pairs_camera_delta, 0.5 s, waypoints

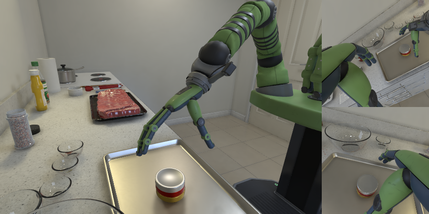R 58 97 431, 7 100 0, -96 7 -28, 118, tips 15 -28 141, 26 142 130, 5 149 137. L 293 -41 297, 0 94 33, 92 -13 37, 118, tips 15 27 141, 23 -110 144, 6 -110 144. Camera 1243, 1 -94 -33

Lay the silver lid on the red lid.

R: position x=-5 y=-85 z=+76 rotation rx=+0.1 ry=+0.0 rz=-0.2 thumb thumb_x=+0 thumb_y=+0 thumb_z=+0 index index_x=-1 index_y=+0 index_z=+0 middle middle_x=+0 middle_y=-1 middle_z=+0 | L: position x=+0 y=+0 z=+0 rotation rx=-0.1 ry=+0.0 rz=+0.0
